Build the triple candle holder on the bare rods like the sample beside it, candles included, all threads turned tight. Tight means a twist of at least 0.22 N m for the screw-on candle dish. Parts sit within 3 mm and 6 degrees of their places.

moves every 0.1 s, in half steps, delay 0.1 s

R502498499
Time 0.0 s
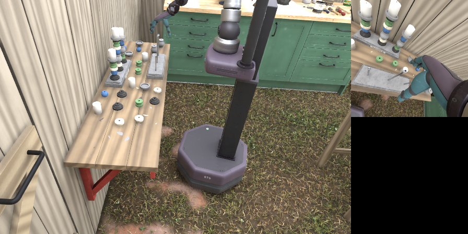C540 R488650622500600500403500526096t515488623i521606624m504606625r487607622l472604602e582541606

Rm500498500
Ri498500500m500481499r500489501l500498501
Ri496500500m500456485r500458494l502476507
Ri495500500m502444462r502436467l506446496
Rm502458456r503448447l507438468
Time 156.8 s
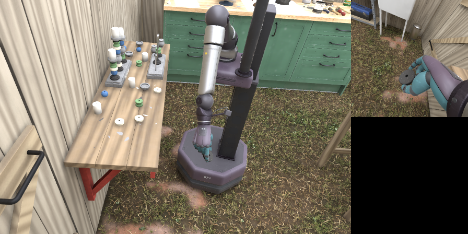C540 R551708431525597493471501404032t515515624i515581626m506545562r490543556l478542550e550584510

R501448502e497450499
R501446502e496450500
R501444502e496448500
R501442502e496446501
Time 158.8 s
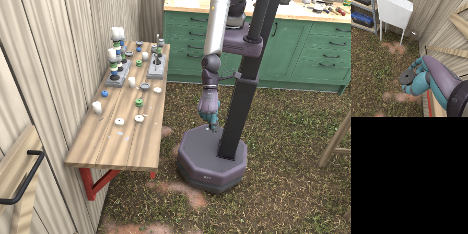C540 R551664431525597493471501404033t514515624i515581626m506545562r490543556l478542550e551541510

R503474501e503476492
R503484503e500486496
hold
hold
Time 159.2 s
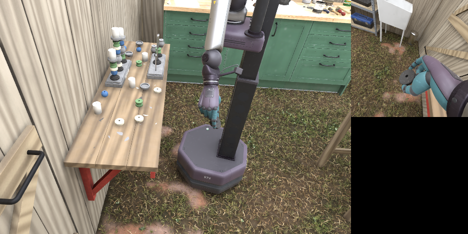C540 R551660431525597493471501404033t515515624i515580626m506545562r490543556l478542550e552536508

hold
hold
Re481506505
R501498502e464508512
Re453512516
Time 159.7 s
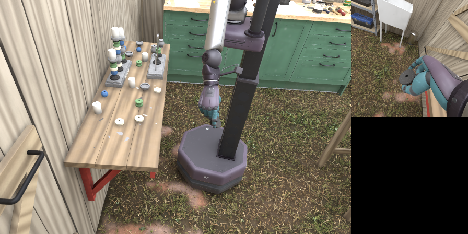C540 R551660431525597493471501404033t515515624i515580626m506545562r490543556l478542550e550536509

Re455512517
Re461512515
hold
Re471510509
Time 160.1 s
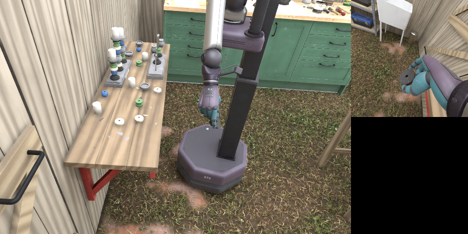C540 R551660431525597493471501404033t515515624i515580626m506545562r490543556l478542550e543537512

hold
Re476510509
hold
hold
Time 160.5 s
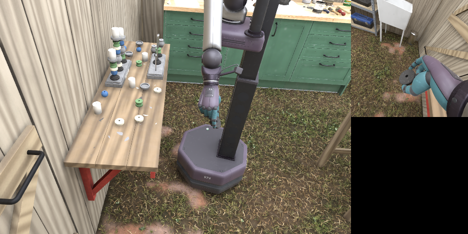C540 R551660431525597493471501404033t515515624i515580626m506545562r490543556l478542550e540538513

Rt502512498e483508506
hold
hold
R487500511499502503500e475508512
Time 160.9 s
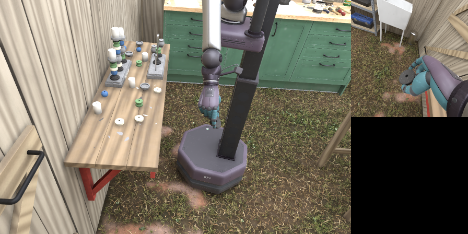C540 R551660431525597493471501404033t516515624i515580626m506545562r490543556l478542550e538539514

R469504527500506506500e474502516
R445512553503514514500e489490515
R430518576508520521500e517476506
R421522590510526526500e539470496
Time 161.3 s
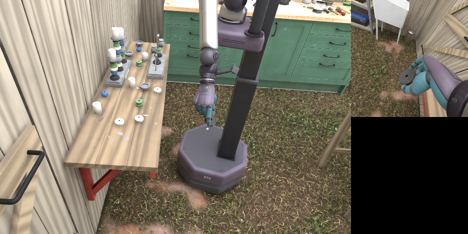C540 R544661436520598493466500406033t516515624i515580626m506545562r490543556l478542550e534539517

R416524599513528529500e549472488
R412526600516528530500e552480480
R409526599518528530500
R407526598518528530500
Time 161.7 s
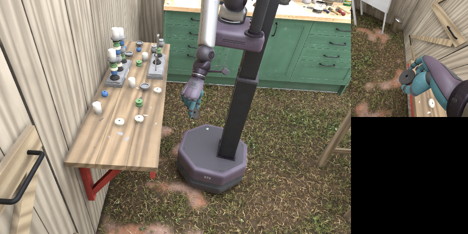C540 R529666453503600499451500413033t516515624i515580626m506545562r490543556l478542550e540534516

R407526598520528529500
R407526598521528528500
R407526598521528528500
R407526598523530526500
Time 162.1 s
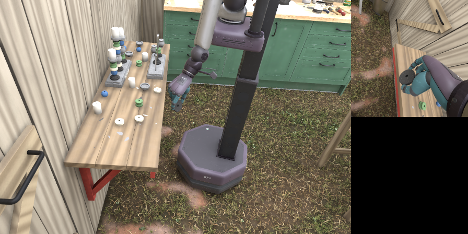C540 R512670470487599511437500422033t516515624i515580626m506545562r490543556l478542550e547535511

R407528600523530526500
R407526598524530523500
R407528598526530522500
R406528596525530520500e525574452
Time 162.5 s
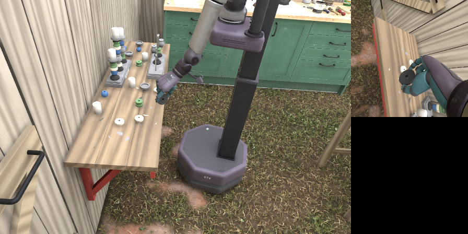C540 R495675487477593527424500435033t516515624i515580626m506545562r490543556l478542550e553541505

R406530596527528520500e521586454
R406530596527528520500e502586465
R406532596529528519500e484592474
R405532594530528516500e456582491
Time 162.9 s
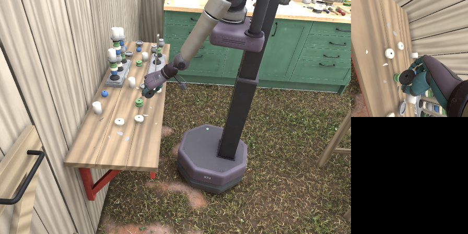C540 R476681506473583548413500451033t516515624i515580626m506545562r490543556l478542550e554558496

R406532596532528516500
R405530598531528514500
R407528598530530512500
R410522594530528510500
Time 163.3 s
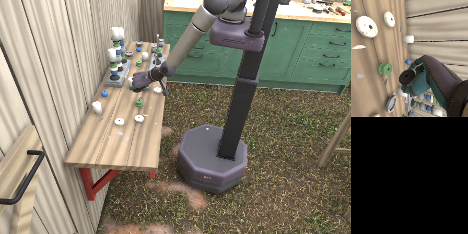C540 R459686523476570567406500466033t516515624i515580626m506545562r490543556l478542550e540570499

R421520584526524507500e416562545
R441520563519518506500
R464520540512512504500
R484512519
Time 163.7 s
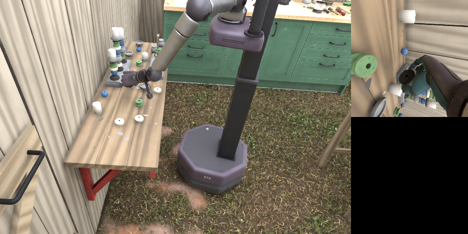C540 R448689536483560578402500478033t516515624i515580626m506545562r490543556l478542550e528579506

R495504508
hold
hold
hold
hold
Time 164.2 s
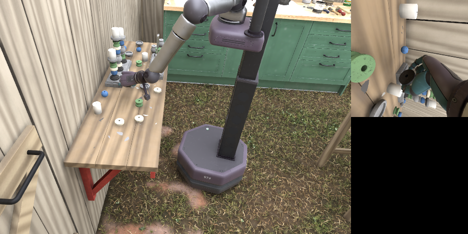C540 R447690536483559579402500479033t516515624i515580626m506545562r490543556l478542550e527581507

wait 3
R503512503
R503526503
R503542503
R503548503
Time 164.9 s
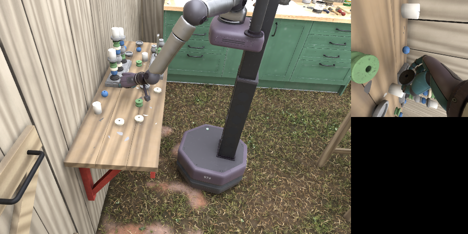C540 R447693537483559579402500479033t516515624i515580626m506545562r490543556l478542550e527582507

R503544503
R503534501e499540503
R503520497
R503512492
